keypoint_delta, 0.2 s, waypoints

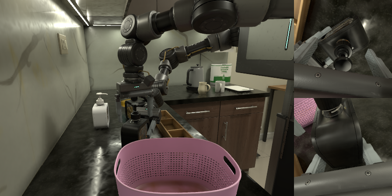R -35 283 580, -32 43 -85, -94 1 35, 64. L -46 203 553, 1 100 0, -91 0 -42, 102. Camera 331, -1 25 97, 100 3 0

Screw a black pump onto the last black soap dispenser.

R500500500491499503509499497 L500500500536500517463501483
